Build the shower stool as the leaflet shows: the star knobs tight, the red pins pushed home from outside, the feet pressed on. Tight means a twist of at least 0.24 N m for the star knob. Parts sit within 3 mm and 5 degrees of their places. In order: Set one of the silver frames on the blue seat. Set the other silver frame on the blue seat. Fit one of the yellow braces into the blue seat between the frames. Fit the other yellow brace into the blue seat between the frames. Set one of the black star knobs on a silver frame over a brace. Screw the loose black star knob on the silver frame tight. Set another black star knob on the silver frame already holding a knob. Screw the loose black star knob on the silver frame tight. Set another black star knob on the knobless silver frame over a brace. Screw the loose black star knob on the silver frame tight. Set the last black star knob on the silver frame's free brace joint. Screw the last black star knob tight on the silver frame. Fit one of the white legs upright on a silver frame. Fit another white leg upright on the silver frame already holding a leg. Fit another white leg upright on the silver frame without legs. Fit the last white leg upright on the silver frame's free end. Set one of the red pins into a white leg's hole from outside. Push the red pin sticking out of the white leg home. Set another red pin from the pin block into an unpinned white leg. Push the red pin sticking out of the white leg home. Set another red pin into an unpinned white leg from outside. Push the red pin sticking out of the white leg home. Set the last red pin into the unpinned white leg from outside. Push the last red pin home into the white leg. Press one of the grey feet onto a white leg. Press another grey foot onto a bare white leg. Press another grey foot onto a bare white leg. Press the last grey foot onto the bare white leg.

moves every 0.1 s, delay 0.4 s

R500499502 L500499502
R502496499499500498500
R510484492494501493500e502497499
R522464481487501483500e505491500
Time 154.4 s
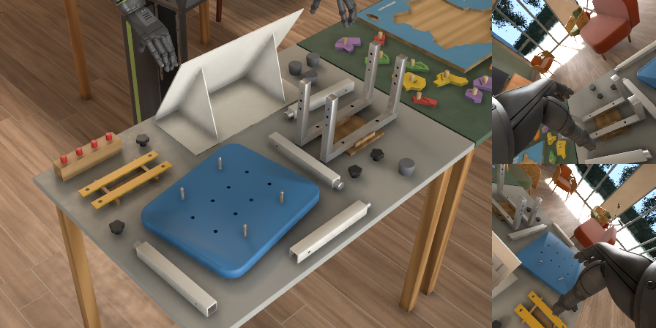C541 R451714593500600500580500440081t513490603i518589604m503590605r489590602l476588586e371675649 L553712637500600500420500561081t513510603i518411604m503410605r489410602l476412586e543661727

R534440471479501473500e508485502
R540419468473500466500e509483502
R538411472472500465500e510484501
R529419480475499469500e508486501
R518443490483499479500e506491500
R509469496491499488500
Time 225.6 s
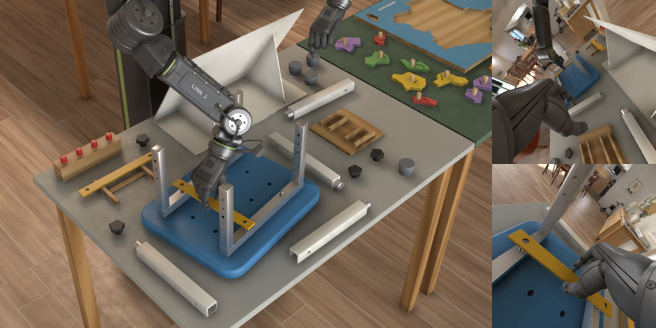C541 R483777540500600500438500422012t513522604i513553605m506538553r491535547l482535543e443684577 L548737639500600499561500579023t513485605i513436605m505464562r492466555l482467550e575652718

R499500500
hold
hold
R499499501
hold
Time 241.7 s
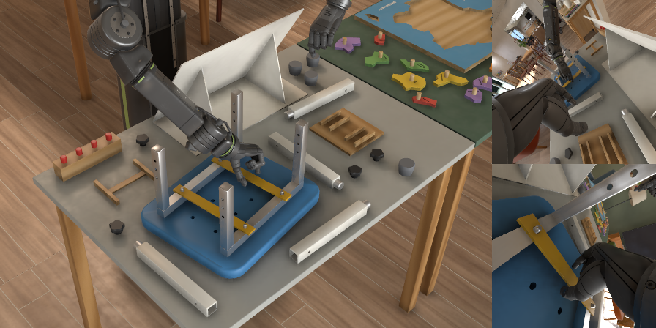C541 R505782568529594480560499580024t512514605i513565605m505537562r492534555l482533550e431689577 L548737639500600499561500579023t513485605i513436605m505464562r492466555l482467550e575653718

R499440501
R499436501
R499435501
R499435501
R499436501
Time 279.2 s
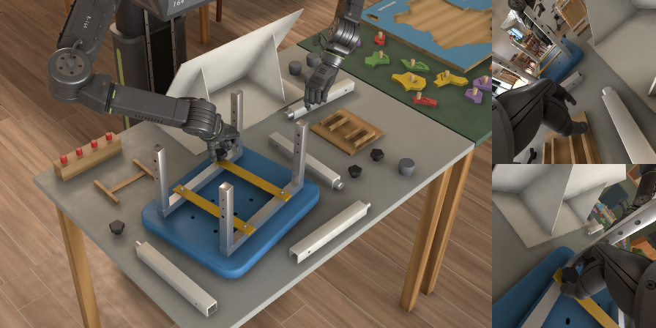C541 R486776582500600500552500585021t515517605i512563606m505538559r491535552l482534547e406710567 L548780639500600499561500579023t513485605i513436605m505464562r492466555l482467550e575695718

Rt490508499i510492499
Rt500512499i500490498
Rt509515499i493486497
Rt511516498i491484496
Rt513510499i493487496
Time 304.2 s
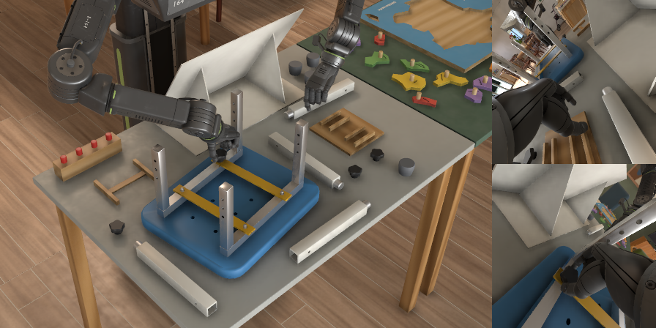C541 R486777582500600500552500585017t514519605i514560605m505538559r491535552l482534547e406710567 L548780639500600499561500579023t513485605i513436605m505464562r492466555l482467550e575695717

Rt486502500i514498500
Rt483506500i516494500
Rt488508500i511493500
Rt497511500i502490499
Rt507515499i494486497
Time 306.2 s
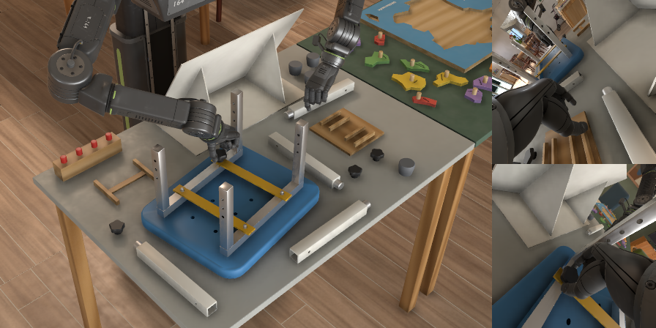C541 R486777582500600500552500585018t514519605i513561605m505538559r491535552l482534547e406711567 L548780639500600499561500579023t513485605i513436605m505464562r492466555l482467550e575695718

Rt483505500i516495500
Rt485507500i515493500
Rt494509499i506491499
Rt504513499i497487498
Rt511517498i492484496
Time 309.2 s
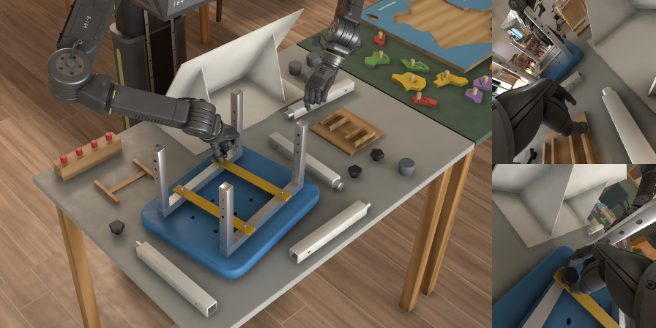C541 R486777582500600500552500585009t499525604i527555605m505538559r491535552l482534547e406710567 L548780639500600499561500579023t513485605i513436605m505464562r492466555l482467550e575695717

Rt513514496i492486495
Rt513515495i494485495
Rt511517495i496483496
hold
Rt502498500i498501500
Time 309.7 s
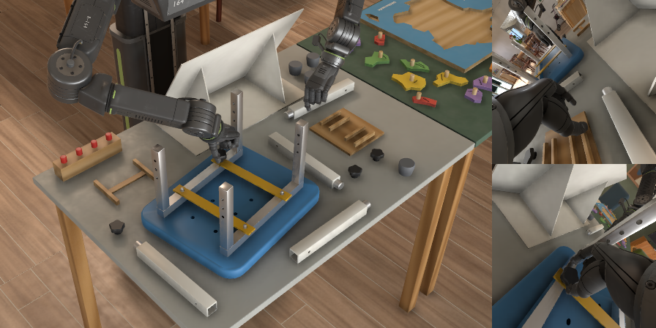C541 R486777582500600500552500585015t506521605i520559605m505538559r491535552l482534547e406710567 L548780639500600499561500579023t513485605i512436605m505464562r492466555l482467550e575695717

Rt501495500i499504500
R499500501t499495499
Rt493497499i505502499
Rt486501500i512498500
Rt483505500i516495500
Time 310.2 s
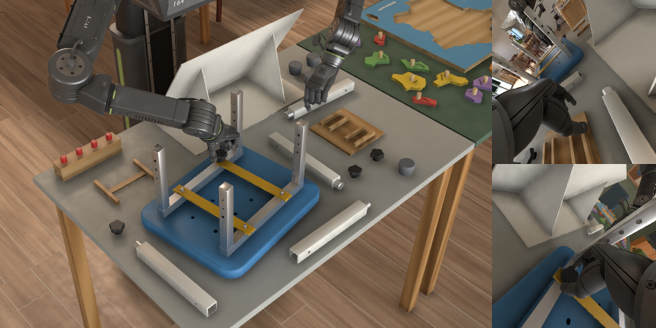C541 R486777582501600500552500585019t515518605i512562606m505538559r491535552l482534547e406710567 L548780639500600499561500579023t513485605i512436605m505464562r492466555l482467550e575695717

Rt487508500i513492500
Rt496510500i504491499
Rt506514499i496487497
Rt511516498i491484495
Rt513511499i492487496
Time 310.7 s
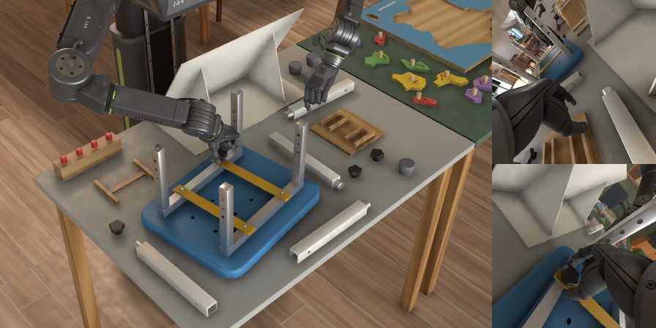C541 R486777582500600500552500585020t500517604i526561606m505538559r491535552l482534547e406710567 L548780639500600499561500579023t513485605i513436605m505464562r492466555l482467550e575695717

Rt513511499
Rt513511498i492487496
Rt513512497i492487495
Rt513513496i491486495
Rt513515496i492486495
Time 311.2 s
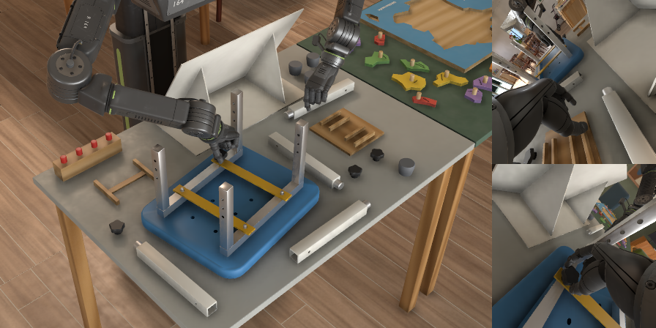C541 R486777582500600500552500585011t500524605i527556605m505538559r491535552l482534547e406711567 L548780639500600499561500579023t513485605i513436605m505464562r492466555l482467550e575695717

Rt512516495i493485495
Rt510517495
Rt509518495i498483496
Rt502500499i497500500
Rt501496500i498503500
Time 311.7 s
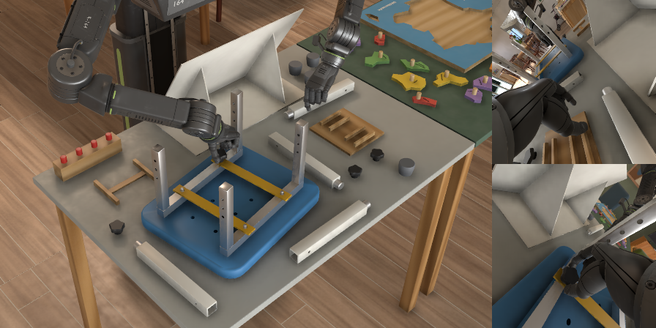C541 R486777582500600500552500585017t509519605i518560605m505538559r491535552l482534547e406711567 L548780639500600499561500579023t513485605i513436605m505464562r492466555l482467550e575695717

Rt500495500i499504500
Rt497497500i503502500
Rt490500500i510500500
Rt484504500i515496500
Rt484507500i515493500
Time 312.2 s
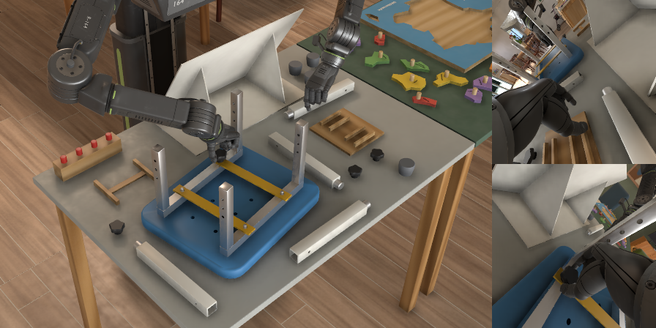C541 R486777582500600500552500585021t515517605i512563605m505538559r491535552l482534547e406711567 L548780639500600499561500579023t513485605i513436605m505464562r492466555l482467550e575695718

Rt492509499i508492499
Rt502512499i499488498
Rt510516498i492485496
Rt511515498i491485496
Rt513510499i493488496
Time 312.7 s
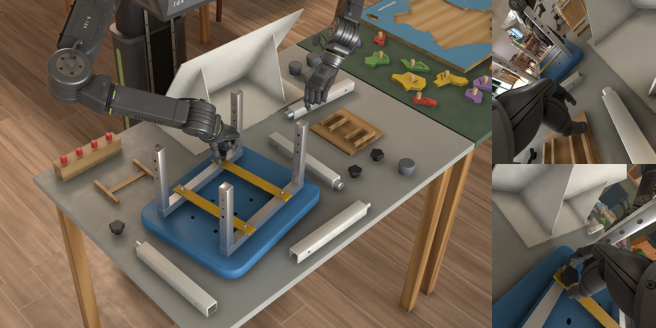C541 R486777582500600500552500585018t497519605i529560606m505538559r491535552l482534547e406710567 L548780639500600499561500579023t513485605i513436605m505464562r492466555l482467550e575695717

Ri492488496
Rt514511498
Rt514512497i492487495
Rt513513496i492486495
Rt513514495i492486495
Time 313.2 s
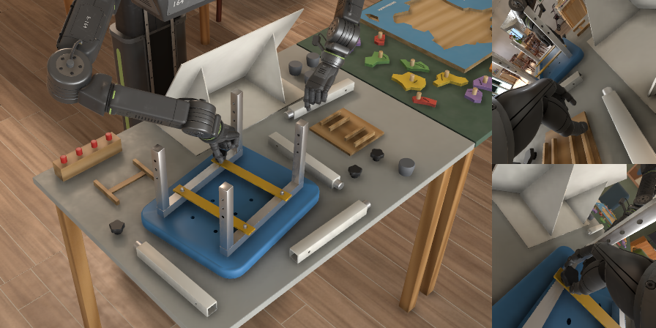C541 R486777582500600500552500585010t500525604i527555605m505538559r491535552l482534547e406710567 L548780639500600499561500579023t513485605i513436605m505464562r492466555l482467550e575695717

Rt512516495
Rt510517495i496484496
hold
Rt502498500i498502500
Rt500495500i499504500
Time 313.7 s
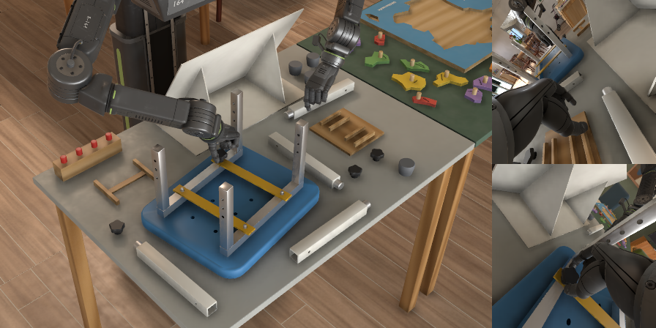C541 R486777582500600500552500585017t509520605i516560605m505538559r491535552l482534547e406711567 L548780639500600499561500579023t513485605i513436605m505464562r492466555l482467550e575695717

Rt498495500i501504500
Rt492497500i507502500
Rt486502500i514498500
Rt483506500i516494500
Rt488508499i511492499
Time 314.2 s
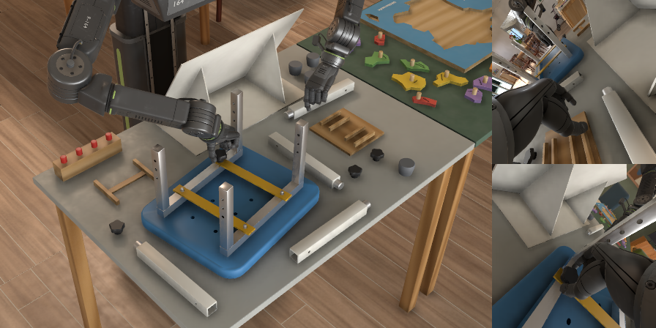C541 R486777582500600500552500585022t515517605i512564605m505538559r491535552l482534547e406711567 L548780639500600499561500579023t513485605i513436605m505464562r492466555l482467550e575695717

Rt498511499i502490499
Rt508515499i495486497
Rt512516498i492484496
Rt513511499i492487496
Rt513511499
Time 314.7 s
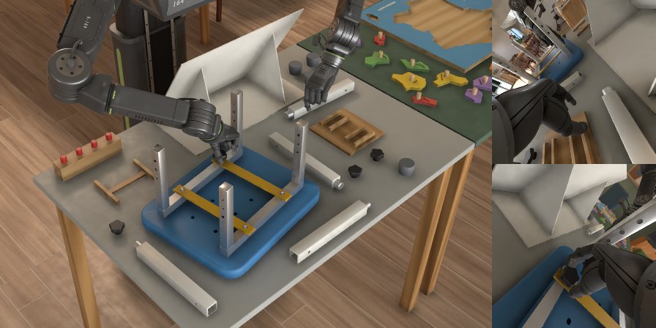C541 R486777582500600500552500585015t496521605i529558605m505538559r491535552l482534547e406710567 L548780639500600499561500579023t513485605i512436605m505464562r492466555l482467550e575695717

Rt513511498i491487496
Rt513512497i491487495
Rt514513496i491487495
Rt513515496i492486495
Rt512516495i494484495
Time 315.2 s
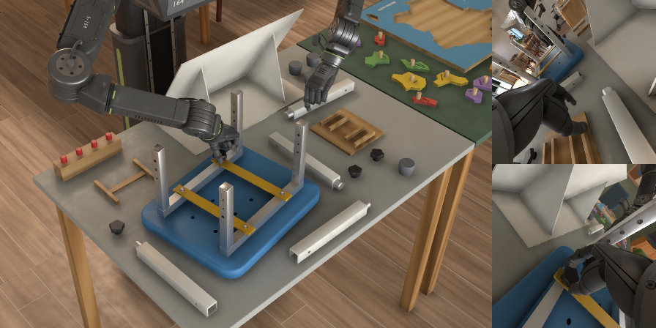C541 R486777582500600500552500585012t500523605i527556605m505538559r491535552l482534547e406710567 L548780639500600499561500579023t513485605i513436605m505464562r492466555l482467550e575695717

Rt510517495i496483495
Rt508518495
Rt502499500i497501500
Rt501496499i498504500
Rt500496499i499504500
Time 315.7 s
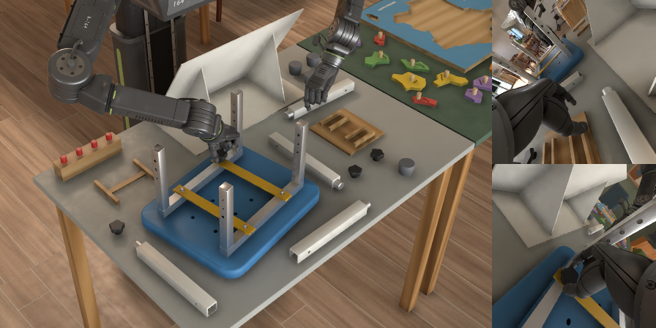C541 R486777582500600500552500585018t510519605i516560605m505538559r491535552l482534547e406711567 L548780639500600499561500579023t513485605i513436605m505464562r492466555l482467550e575695717

Rt495497500i504502500
Rt488500500i511499500
Rt483505500i516495500
Rt485507500i515493500
Rt494509500i506491499
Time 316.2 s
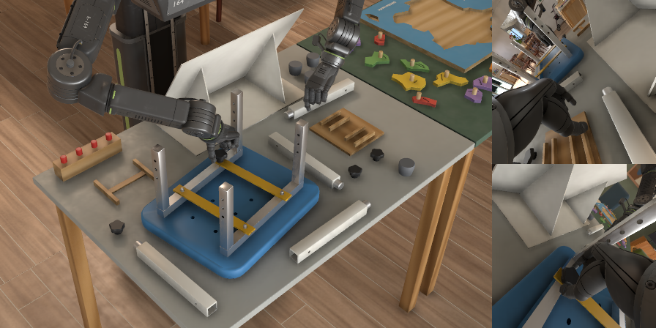C541 R486777582500600500552500585023t515515604i512564605m505538559r491535552l482534547e406710567 L548780639500600499561500579023t513485605i513436605m505464562r492466555l482467550e575695718

Rt504513500i497488498
Rt511517498i491484496
Rt514511499
hold
Rt513510498i492488495
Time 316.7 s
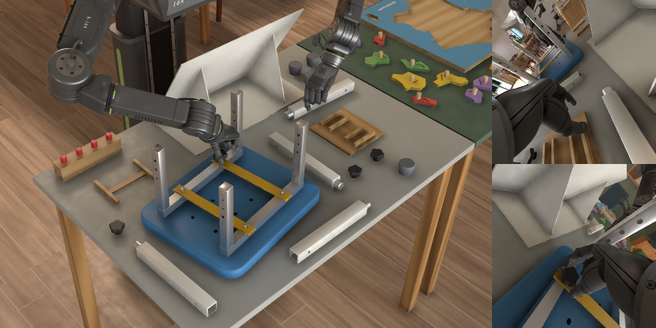C541 R486777582500600500552500585012t496522605i529556605m505538559r491535552l482534547e406710567 L548780639500600499561500579023t513485605i513436605m505464562r492466555l482467550e575695717

Rt513512497
Rt513513496i492487495
R499500500t513514496i493486495
Rt513515495i493485495
Rt512516495i494484495
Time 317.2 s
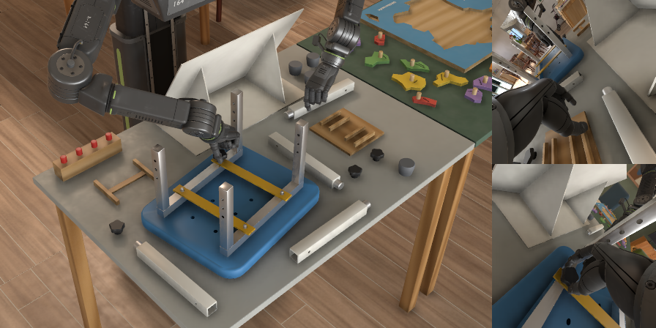C541 R486777582500600500552500585012t502523605i525556605m505538559r491535552l482534547e406711567 L548780639500600499561500579023t513485605i513436605m505464562r492466555l482467550e575695717

Rt510517495
Rt504499500i496500500
Rt502497500i497503500
Rt501495500i498504500
Rt498496500i501503500
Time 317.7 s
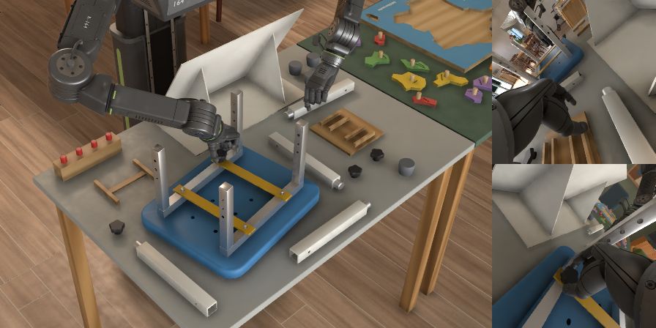C541 R486777582500600500552500585017t512519605i515560605m505538559r491535552l482534547e406711567 L548780639500600499561500579023t513485605i512436605m505464562r492466555l482467550e575695718

Rt491498500i508501500
Rt485503500i515497500
Rt483507500i516493500
Rt490509499i510492499
Rt500512499i500489498
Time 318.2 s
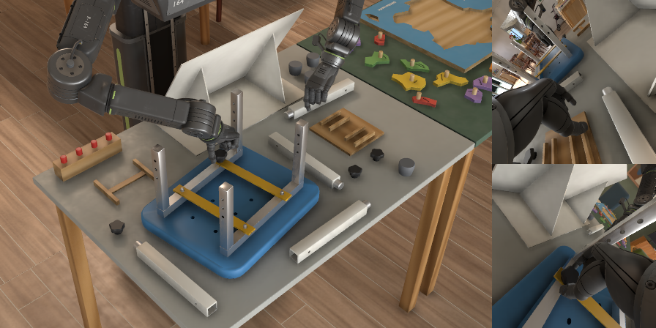C541 R486777582500600500552500585024t513515605i513565605m505538559r491535552l482534547e406711567 L548780639500600499561500579023t513485605i513436605m505464562r492466555l482467550e575695717

Rt509516499i493485497
Rt511516498i491484496
Rt513511499i492487496
Rt513511499
Rt514511498i492487496
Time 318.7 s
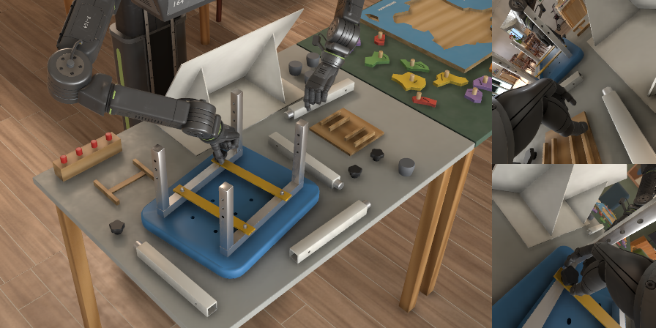C541 R486777582500600500552500585010t498524604i529556605m505538559r491535552l482534547e406711567 L548780639500600499561500579023t513485605i513436605m505464562r492466555l482467550e575695717

Rt514512497i492486495
Rt514513496i492486495
Rt514514495i493485495
Rt513516495i493484495
hold
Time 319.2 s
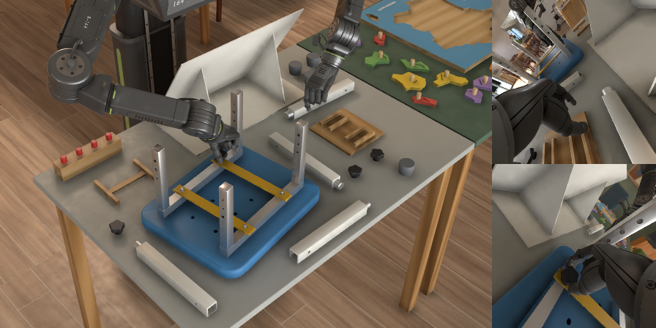C541 R486777582500600500552500585013t502522605i524558606m505538559r491535552l482534547e406711567 L548780639500600499561500579023t513485605i513436605m505464562r492466555l482467550e575695717

Rt509518495
Rt503499500i498501500
Rt502496500i498504500
Rt500496500i499503500
Rt494497499i505501499
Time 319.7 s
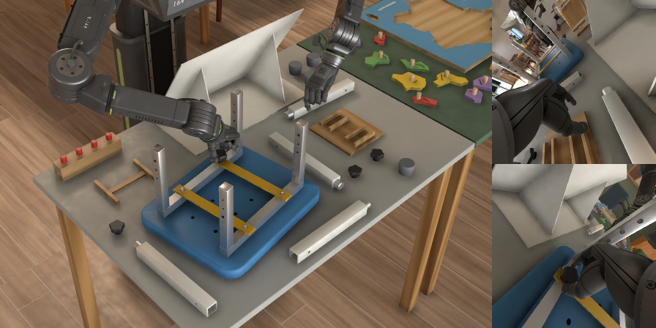C541 R486777582500600500552500585018t512519605i513561605m505538559r491535552l482534547e406711567 L548780639500600499561500579023t513485605i513436605m505464562r492466555l482467550e575695717

Rt487501500i512498500
Rt483505500i516495500
Rt487508500i513493500
Rt496510499i505491499
Rt506514499i496487498
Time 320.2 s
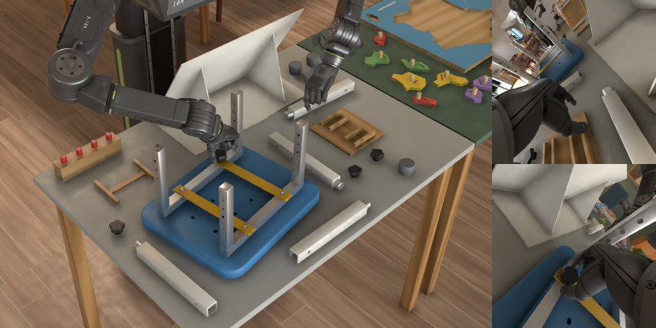C541 R486777582500600500552500585024t511515604i515564605m505538559r491535552l482534547e406711567 L548780639500600499561500579023t513485605i513436605m505464562r492466555l482467550e575695717

Rt511516498i491484496
Rt513511499i492487496
Rt513510499
Rt514510498i493487495
Rt514512497i492487495
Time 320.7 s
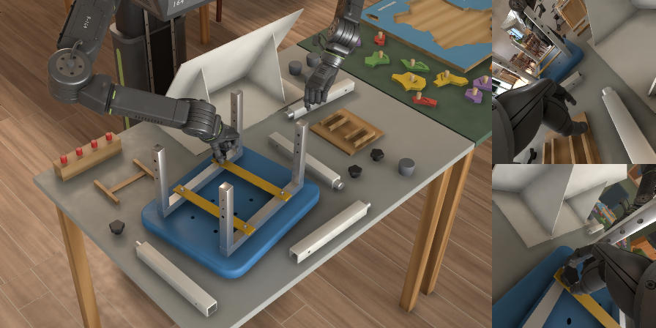C541 R486777582500600500552500585009t498525604i528555605m505538559r491535552l482534547e406711567 L548780639500600499561500579023t513485605i513436605m505464562r492466555l482467550e575695717

Rt514512496i491487495
Rt513514496i491486495
Rt513515495i493485495
Rt512516495i495484495
Ri497483496
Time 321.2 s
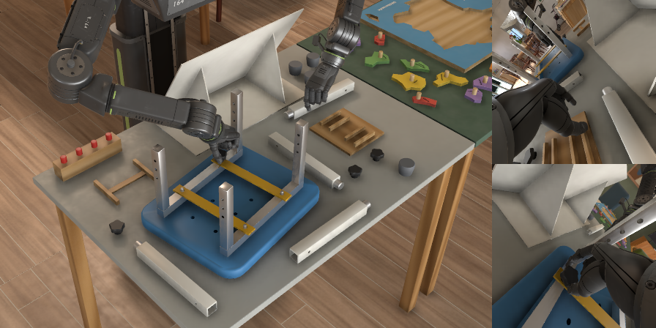C541 R486777582500600500552500585013t503522604i524557605m505538559r491535552l482534547e406711567 L548780639500600499561500579023t513485605i513436605m505464562r492466555l482467550e575695717

Rt506499500i496500500
Rt504496500i497503500
Rt504495500i498504500
Rt498497500i502502500
Rt490499500i509500500
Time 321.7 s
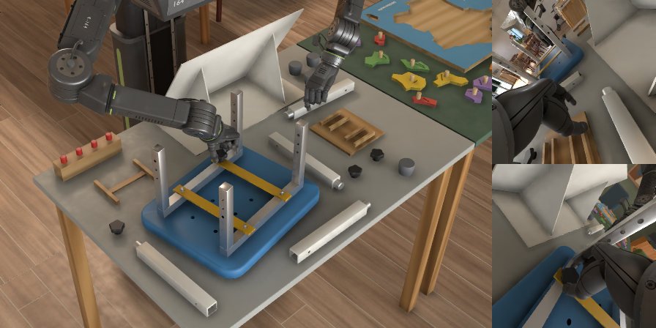C541 R486777582500600500552500586017t511519604i514561605m505538559r491535552l482534547e406711567 L548780639500600499561500579023t513485605i513436605m505464562r492466555l482467550e575695718

Rt484504500i515496500
Rt484507500i515493500
Rt491509500i508492499
Rt502512499i499488498
Rt510516498i492485496
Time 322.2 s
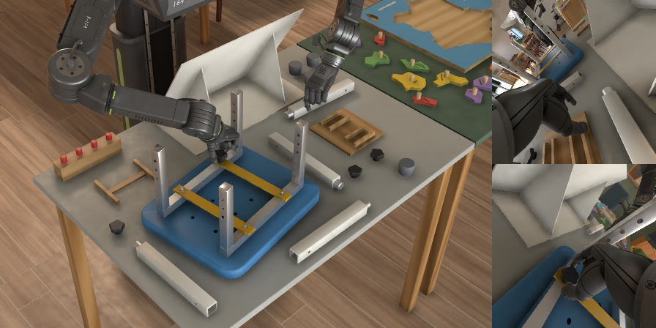C541 R486777582500600500552500585024t508515605i518564606m505538559r491535552l482534547e406711567 L548780639500600499561500579023t513485605i513436605m505464562r492466555l482467550e575695717

Rt511515498i491484496
Rt513510499i492487496
hold
Rt514510498i492487495
Rt515511497i492487495
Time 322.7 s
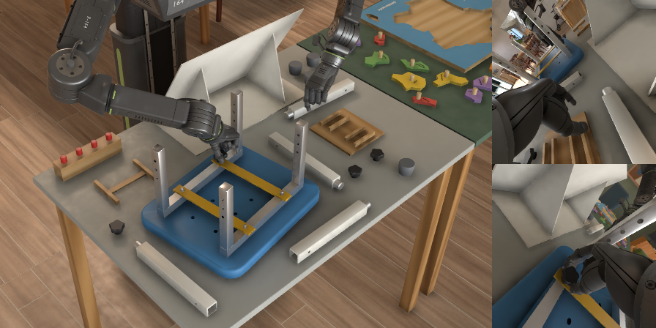C541 R486777582500600500552500585008t498526604i528555605m505538559r491535552l482534547e406711567 L548780639500600499561500579023t513485605i513436605m505464562r492466555l482467550e575695717

Rt516512497i491487495
Rt516513496i492486495
Rt515514496i492485495
Rt515515495
hold
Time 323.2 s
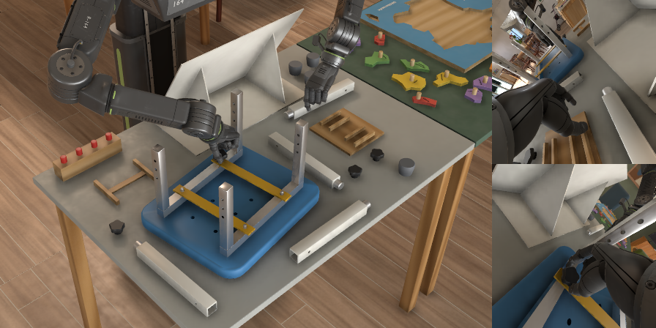C541 R486777582500600500552500586012t501523604i524557605m505538559r491535552l482534547e406711567 L548780639500600499561500579023t513485605i513436605m505464562r492466555l482467550e575695717

Rt508511497i498489497
Rt508501500i497499500
R500499499499501500500t509495501i497505500
hold
Rt503497500
Rt499498500i500501500
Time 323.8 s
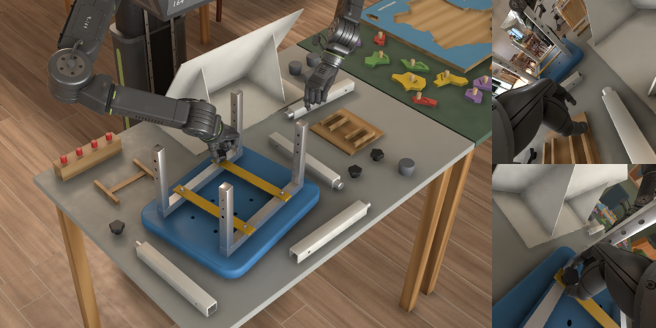C541 R486777582500600500551500586017t507520604i515560605m505538559r491535552l482534547e406711567 L548780639500600499561500579023t513485605i513436605m505464562r492466555l482467550e575695717

Ri501500500
Rt501500500i500499500
Rt499500500i501500500m500499502r500500501l500500501
Rm500499503r500500502l501499503
Rm500499503
Rt499505500i500495500r500499503
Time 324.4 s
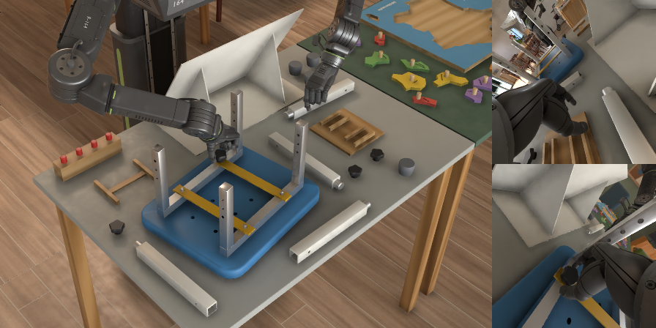C541 R486777582500600499552500585024t514514605i512564605m505538559r491535552l482534547e406711567 L548780639500600499561500579023t513485605i513436605m505464562r492466555l482467550e575695717

R500499502
R500499502500502500500t500505500i499500500
R500499502500506500500t500501500i500498500
R499500501500511500500t501515496i502484496m500500499r500500499l500500499
R499500501500515500500t503529490i504470490m500500497r500500497l500500498
R499499501500516500500t505538483i506463482
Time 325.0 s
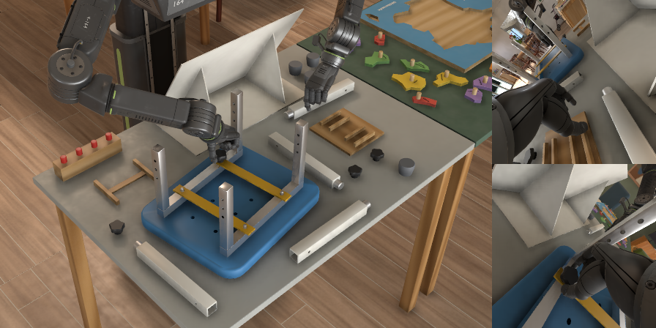C541 R486777582500600499552500585020t512517605i513563606m505536562r491534555l482533550e406711567 L548780639500600499561500579023t513485605i513436605m505464562r492466555l482467550e575695717

R499499501500517500500i506465483m500500497l501500498
R500499501500517500500t506535485i506467485m500500497r500500498l501501498
R500499501500517500500t507533486i505468486r500500498
R500499501500517500500t508534485i504467485m500500497r500500498l500500498
R500499501500517499500t510538483i505464483r500500498l500500498
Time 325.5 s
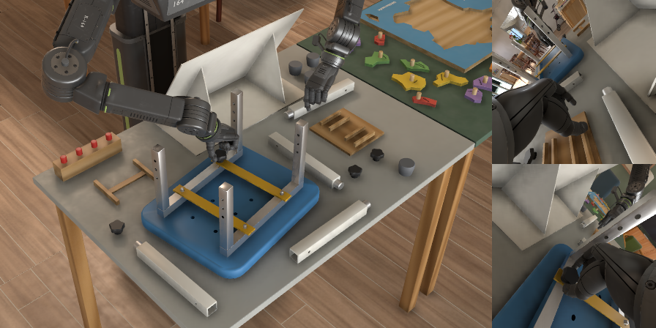C541 R486777582500600499566501575016t511519604i513560605m505536560r492534553l482533548e403710568 L548780639500600499561500579023t513485605i513436605m505464562r492466555l482467550e575695717

R500499500500518499500t512538482m500500497r500500498
R500499500500518500500r500501498l500500498
R500499500500516500500t515538482m500501498r500501498l500501498e495495500
R500499500500512500500
R500499500499509500500
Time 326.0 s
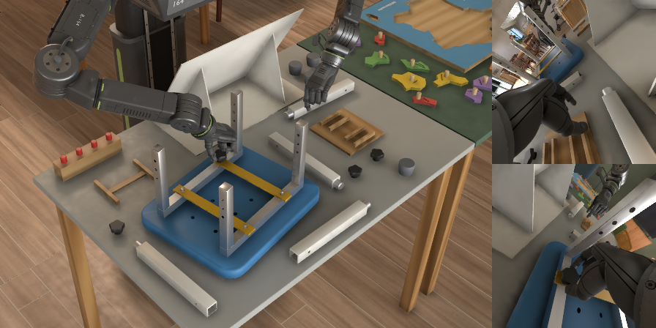C541 R486777582500600500581501558015t506520604i515559605m505536556r492534550l482534545e399709569 L548780639500600499561500579023t513485605i512436605m505464562r492466555l482467550e575695717

R500499500499507500500t519538482r500501499
R499499501500498500500
hold
Rt521538481i504466483r500501499
hold
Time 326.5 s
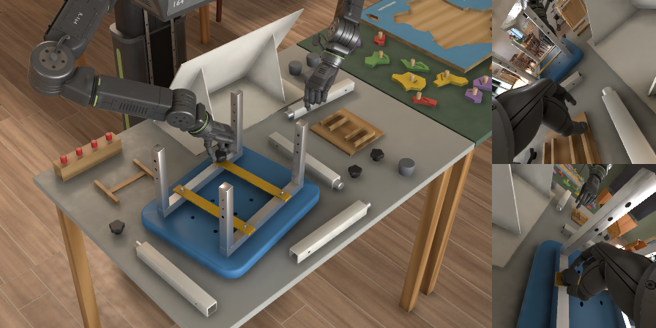C541 R486777582500600500592500540015t503521603i516558605m505537553r492535548l482535543e397707569 L548780639500600499561500579023t513485605i513436605m505464562r492466555l482467550e575695717

hold
Rt513523493i501479493
Rt501502500i501498500
Rt499500500i501501500
Rt500499500i501501500
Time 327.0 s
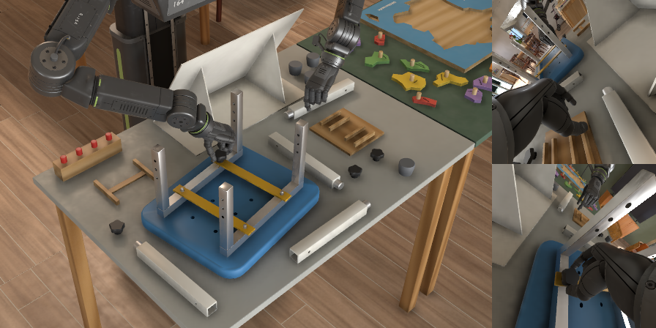C541 R486777582500600500590500543016t505520604i514558605m505537553r492536547l482535543e397707569 L548780639500600500561500579023t513485605i513436605m505464562r492466555l482467550e575695718

R500500500t501499500i500501500
Rt501498500i500502500
Rt504490500i500508500m500499503r500499503l500499502
Rt506490500i499512500m500499506l500499504
Rt506493500i498508500m500499506r500498506l500499503
Rt504498501i498502500m500500505
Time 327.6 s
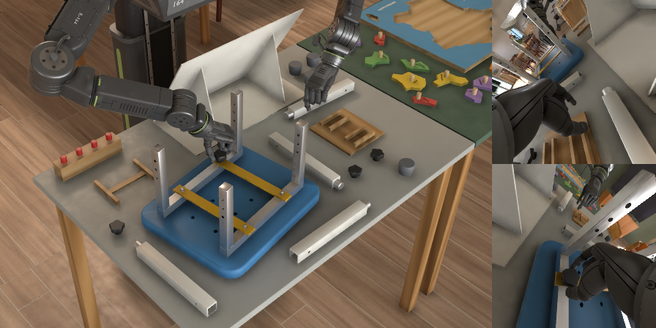C541 R486777583500600500590500543020t504517604i515561605m505537553r492536547l482535543e397707569 L548780639500600499561500579023t513485605i513436605m505464562r492466555l482467550e575695718

Rt503500501i499498500m500500504r500500503l501499503
Rr500500502
Rt501501500
Rr500500502l500500502
hold
